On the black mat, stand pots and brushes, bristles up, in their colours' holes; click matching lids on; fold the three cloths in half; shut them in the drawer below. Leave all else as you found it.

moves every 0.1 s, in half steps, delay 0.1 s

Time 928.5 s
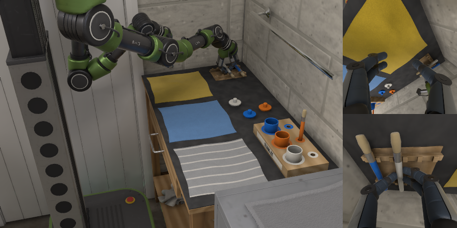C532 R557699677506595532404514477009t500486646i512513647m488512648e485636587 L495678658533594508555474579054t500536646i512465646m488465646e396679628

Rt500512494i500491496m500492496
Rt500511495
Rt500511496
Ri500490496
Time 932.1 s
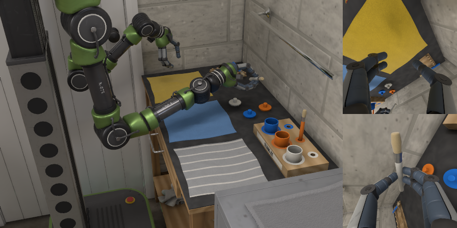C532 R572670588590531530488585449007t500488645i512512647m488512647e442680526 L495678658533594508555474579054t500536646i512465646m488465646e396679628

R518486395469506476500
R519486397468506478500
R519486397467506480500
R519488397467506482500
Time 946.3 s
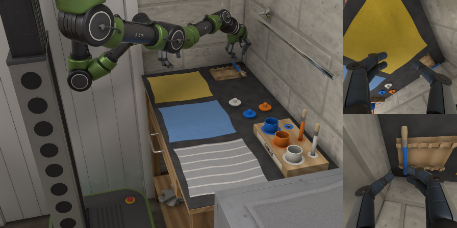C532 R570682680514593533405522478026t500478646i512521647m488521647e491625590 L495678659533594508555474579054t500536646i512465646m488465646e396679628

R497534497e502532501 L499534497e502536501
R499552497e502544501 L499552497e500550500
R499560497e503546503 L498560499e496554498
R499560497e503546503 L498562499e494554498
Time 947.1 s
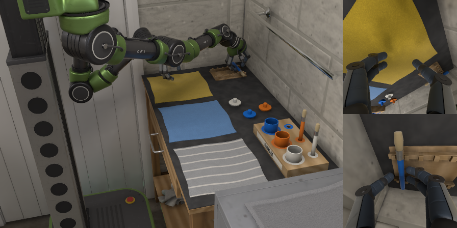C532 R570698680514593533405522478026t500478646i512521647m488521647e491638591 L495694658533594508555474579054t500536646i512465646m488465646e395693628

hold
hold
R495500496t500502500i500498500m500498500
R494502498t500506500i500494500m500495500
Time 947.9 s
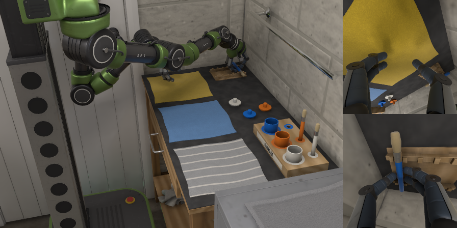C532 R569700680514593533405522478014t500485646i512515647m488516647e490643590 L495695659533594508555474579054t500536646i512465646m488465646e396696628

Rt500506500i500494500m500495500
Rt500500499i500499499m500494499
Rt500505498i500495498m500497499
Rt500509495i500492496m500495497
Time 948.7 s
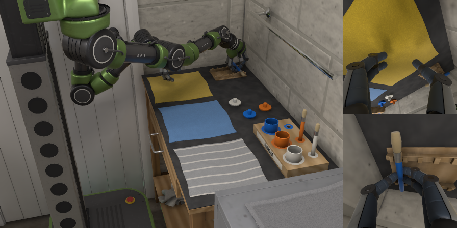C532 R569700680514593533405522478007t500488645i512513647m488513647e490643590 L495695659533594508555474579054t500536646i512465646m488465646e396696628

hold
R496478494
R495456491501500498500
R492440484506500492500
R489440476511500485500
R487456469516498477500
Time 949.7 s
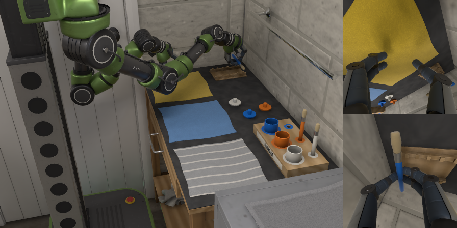C532 R568688674529586543411540481007t500488645i512513647m488513647e482663580 L495695658533594508555474579054t500536646i512465646m488465646e396696628

R493480445512496462500
R494478441508498460500
R496480438506498461500
R498480434502498460500
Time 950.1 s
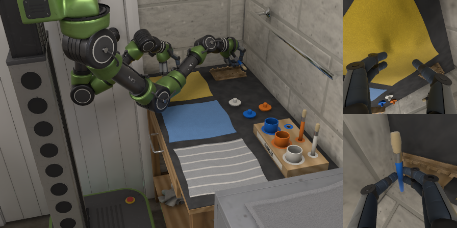C532 R567684665546574549422560483007t500488645i512513647m488513647e475676570 L495695658533594508555474579054t500536646i512465646m488465646e396696628

R500482433499498461500
R504482430497498460500
R507484427495498461500
R510486424492498462500
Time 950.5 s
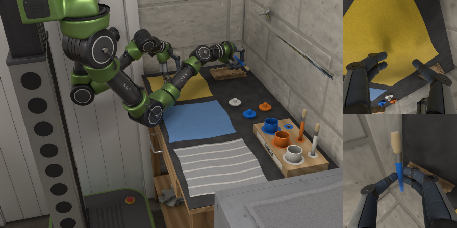C532 R568681654562561550439577482007t500488645i512513647m488513647e468684560 L495695658533594508555474579054t500536646i512465646m488465646e396696628

R511488422490498461500
R514490421486498461500
R513490423485498463500
R514490421482498464500
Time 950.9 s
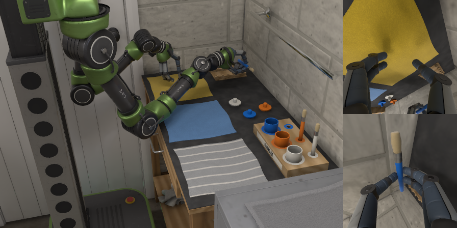C532 R570679640575547547460588475007t500488645i512513647m488513647e462690549 L495695658533594508555474579054t500536646i512465646m488465646e396696628

R514488421482498464500
R515488419480498465500
R516488420477498467500
R516488420475498468500
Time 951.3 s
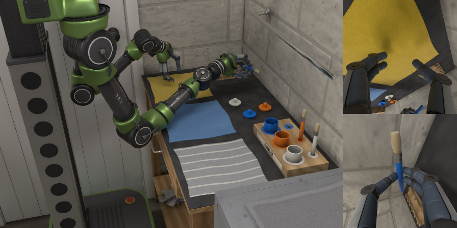C532 R573677628582537544477591466007t500488645i512513647m488513647e459693543 L495695658533594508555474579054t500536646i512465646m488465646e396696628

R516488420474500469500
R515488419473500471500
R515486419472500473500
R515488419470500474500
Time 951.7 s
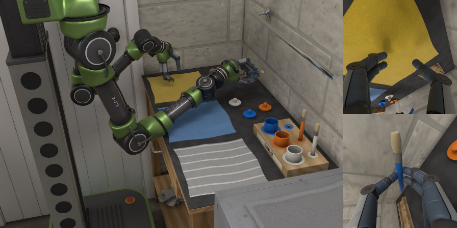C532 R576675613588527539496587450007t500488645i512513647m488513647e456695535 L495695658533594508555474579054t500536646i512465646m488465646e396696628

R516486420469500476500
R516490420468500478500
R516488422467500480500
R516488422465502481500
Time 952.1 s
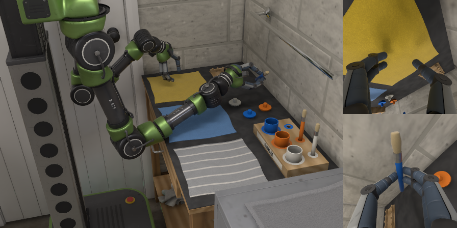C532 R579673599591521535507576435007t500488645i512513647m488513647e454695531 L495695658533594508555474579054t500536646i512465646m488465646e396696628

R516488422464502483500
R516490422463502484500
R517492423464504487500
R517494423463504489500t500510496i500490496m500491496
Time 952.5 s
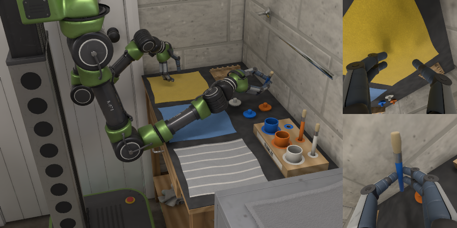C532 R582671586594518530514559421007t500488645i512513647m488513647e454696529 L495695658533594508555474579054t500536646i512465646m488465646e396696628

R519496423462504493500
R521498424461504494500
R521502424460504496500
R521504424461506499500
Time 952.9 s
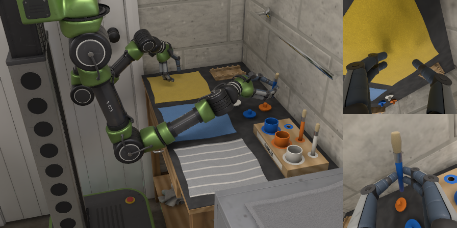C532 R586671572595519523514539409007t500488645i512512647m488512646e456695527 L495695658533594508555474579054t500536646i512465646m488465646e396696628

R522504427461506501500
R522502427460506503500
R522504427461506505500
R520510432465506507500
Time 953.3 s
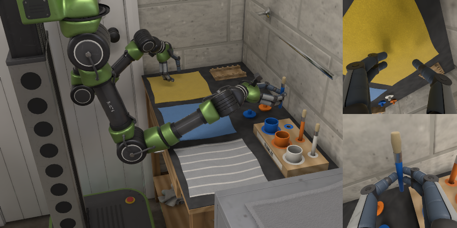C532 R590672561596523516512520403007t500488645i512512647m488512646e459695526 L495695658533594508555474579054t500536646i512465646m488465646e396696628

R520516443471506507500
R514528462481504505500
R509532478
R504526491
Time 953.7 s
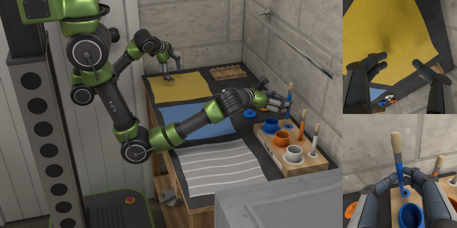C532 R593676550595529508508501400007t500488645i512512647m488512646e462694525 L495695658533594508555474579054t500536646i512465646m488465646e396696628

hold
hold
hold
hold
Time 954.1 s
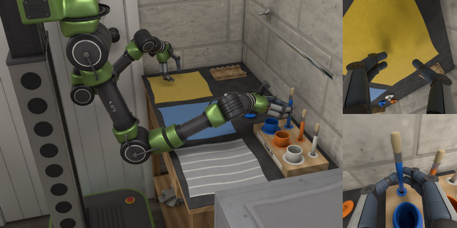C532 R594678550595529508508501400007t500488645i512512647m488512646e462694524 L495695658533594508555474579054t500536646i512465646m488465646e396696628

hold
R499498502
R498498504
hold
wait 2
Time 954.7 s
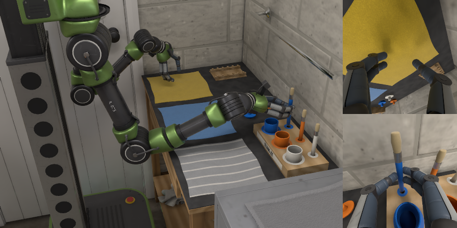C532 R594678550595529508508501400007t500488645i512512647m488512646e462694525 L495695658533594508555474579054t500536646i512465646m488465646e396696628

hold
R499500502498500499500
R499502502
R501504503497500501500
R502506501
R502506501
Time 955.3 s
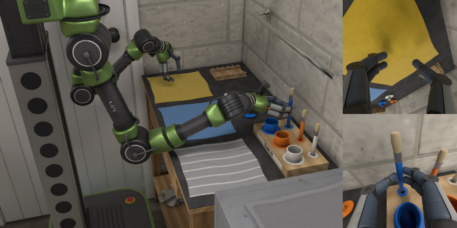C532 R594679551595529508508500400007t500488645i512512647m488512646e462694525 L495695658533594508555474579054t500536646i512465646m488465646e396696628

R500506500
R498506499
R498506499
R498508499
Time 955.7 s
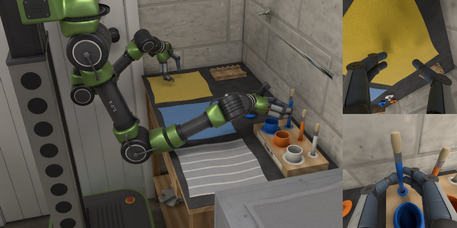C532 R595680551595530508508499400007t500488645i512512647m488512646e462694525 L495695658533594508555474579054t500536646i512465646m488465646e396696628

R498510499
R498512499
R498512499
R497512501
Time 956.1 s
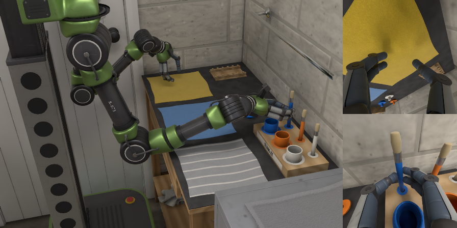C532 R595682551595530507508499400007t500488645i512512647m488512646e461694525 L495695658533594508555474579054t500536646i512465646m488465646e396696628

R497512501
R497514501
R498514499
R498514499
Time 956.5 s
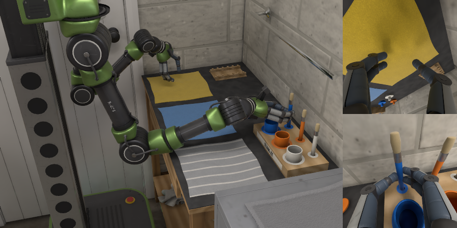C532 R595684551595530508508499400007t500488645i512512647m488512646e461694525 L495695658533594508555474579054t500536646i512465646m488465646e396696628

R498512499
R498512499
R498510499
hold
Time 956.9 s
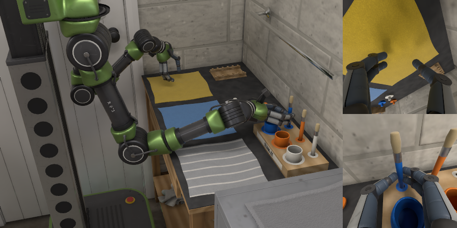C532 R595687551595530507508499400007t500488645i512512647m488512646e460694525 L495695658533594508555474579054t500536646i512465646m488465646e396696628

hold
hold
Rt500507498i500492497m500493498
Rt500502499i500497499m500498499
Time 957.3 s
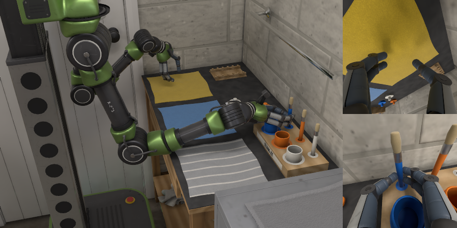C532 R595688551595530508508499400007t500488645i512512647m488512646e460694525 L495695658533594508555474579054t500536646i512465646m488465646e396696628

Rt500499500i500501500m500501500
Rt500498500i500502500m500502500
Rt500497500i500504500m500504500
Rt500496500i500504500m500504500
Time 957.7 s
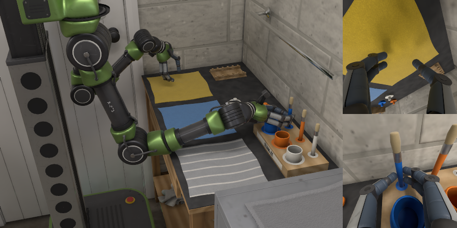C532 R595688551595530508508499400012t500485646i512515647m488514646e460694525 L495695658533594508555474579054t500536646i512465646m488465646e396696628

Rt500492500i500508500m500508500
Rm500506500
hold
hold
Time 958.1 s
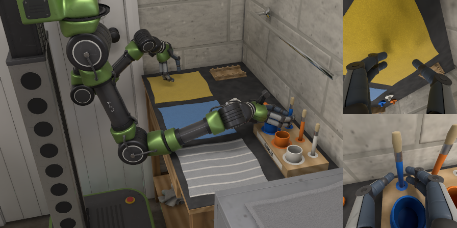C532 R595688551595530508508499400026t500478646i512522647m488521646e460694525 L495695658533594508555474579054t500536646i512465646m488465646e396696628

hold
hold
hold
R481486499t500499500m500501500
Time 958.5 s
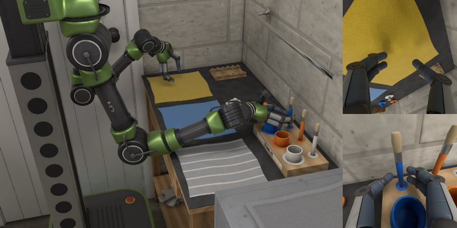C532 R595688551595530508508499400027t500477646i512522647m488522646e460694525 L495695658533594508555474579054t500536646i512465646m488465646e396696628

R464470498
R446450499503500499500t500499500
R438440502508502497500
R449448513518504493500
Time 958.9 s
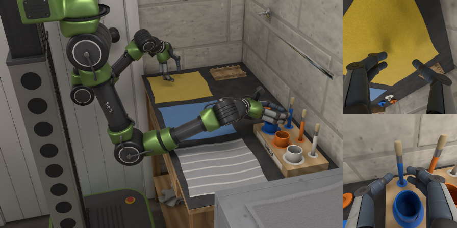C532 R589683550595530508508500400029t500476646i512522647m488522647e457695524 L495695658533594508555474579054t500536646i512465646m488465646e396696628

R464464524528506490500
R479478530535508489500
R484486532540510488500
R484488532541510489500
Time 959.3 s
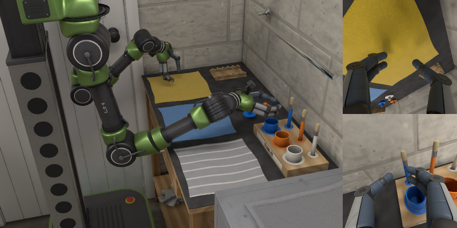C532 R583676555597522508504519402029t500476646i512522647m488523647e448697525 L495695658533594508555474579054t500536646i512465646m488465646e396696628

R483490534541510491500
R483490536540510493500
R484492537541510496500
R484494537540512497500
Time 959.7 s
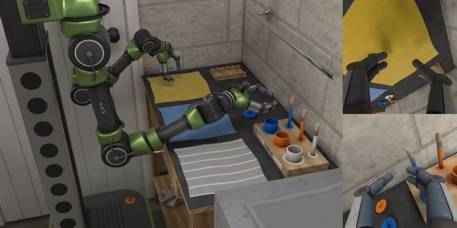C532 R580675560598517507500539408029t500476646i512522647m488523647e445697525 L495695658533594508555474579054t500536646i512465646m488465646e396696628

R486494538539512499500
R484494539540512502500
R486494539540512504500
R486496539539512506500
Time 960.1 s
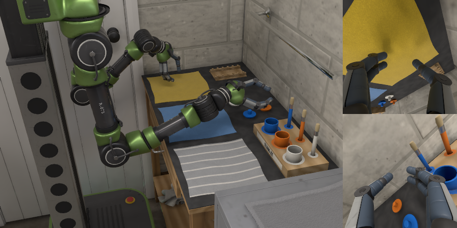C532 R578674567599516504494560420029t500476646i512522647m488523647e442697525 L495695658533594508555474579054t500536646i512465646m488465646e396696628

R486498539539512506500
R486498539538512507500
R486498539539512510500
R484498539538514512500
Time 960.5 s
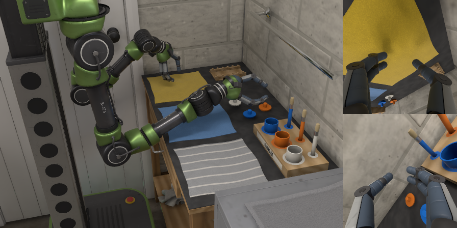C532 R576674574598519501486576437029t500476646i512522647m488523647e443697526 L495695658533594508555474579054t500536646i512465646m488465646e396696628

R484498537538514514500
R484500537536514517500
R484502537536514517500
R483504536533514518500
